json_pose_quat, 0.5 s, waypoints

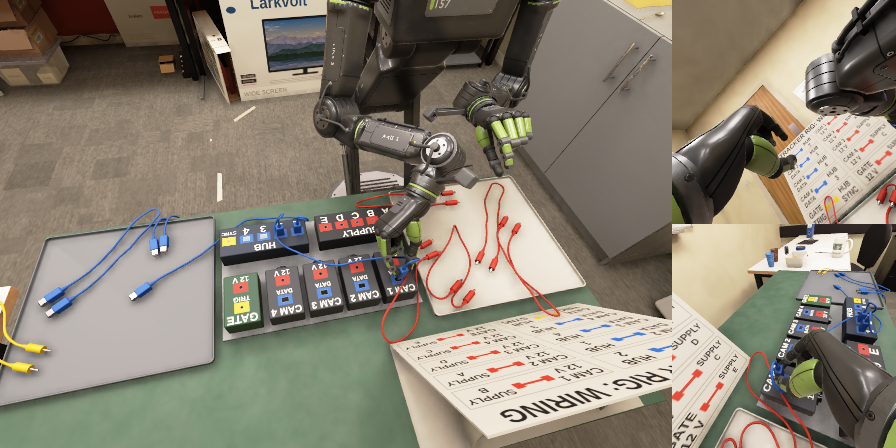R 559 -235 91, 64 5 -77, 4 -100 -3, 3, tips 12 34 124, 16 58 125, 6 45 63, -10 43 56, -22 42 51. L 452 -31 223, 92 -4 -40, -38 24 -89, 14, tips 15 -27 125, 15 -68 126, 6 -44 74, -10 -40 66, -22 -39 59. Base. Camera 790 -439 625, -54 16 -82, 21 98 5
{"right": {"position": [0.559, -0.235, 0.091], "rotation": [0.019, -0.940, -0.014, -0.341], "gripper": 0.003, "thumb": [0.012, 0.034, 0.124], "index": [0.016, 0.058, 0.125], "middle": [0.006, 0.045, 0.063], "ring": [-0.010, 0.043, 0.056], "little": [-0.022, 0.042, 0.051]}, "left": {"position": [0.452, -0.031, 0.223], "rotation": [0.422, -0.505, 0.666, -0.350], "gripper": 0.014, "thumb": [0.015, -0.027, 0.125], "index": [0.015, -0.068, 0.126], "middle": [0.006, -0.044, 0.074], "ring": [-0.010, -0.040, 0.066], "little": [-0.022, -0.039, 0.059]}, "base": [0.000, 0.000, 0.000]}

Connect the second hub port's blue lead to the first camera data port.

{"right": {"position": [0.560, -0.234, 0.091], "rotation": [-0.024, -0.940, 0.115, -0.322], "gripper": 0.000, "thumb": [0.019, 0.065, 0.111], "index": [0.022, 0.030, 0.111], "ring": [-0.010, 0.044, 0.055], "little": [-0.021, 0.042, 0.051]}, "left": {"position": [0.453, -0.031, 0.222], "index": [0.016, -0.067, 0.126], "middle": [0.006, -0.044, 0.073], "ring": [-0.010, -0.040, 0.065], "little": [-0.021, -0.039, 0.059]}}
